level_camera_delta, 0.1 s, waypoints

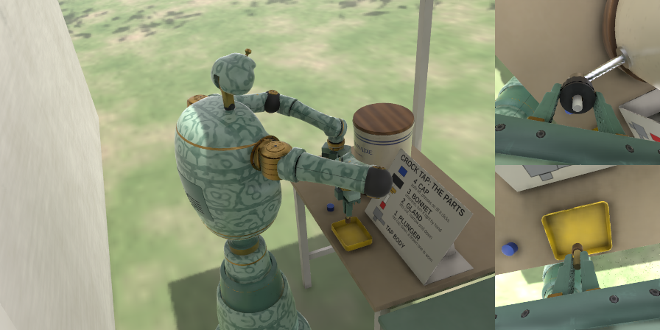R 214 1214 1393, -1 100 0, 29 0 -96, 10. L 215 1216 1657, 1 100 0, 88 -1 -47, 49. Base. Camera 1341, -7 56 82, 99 13 0

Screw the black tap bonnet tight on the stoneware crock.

R500500500500500500490 L500500499501582500489 B500500500
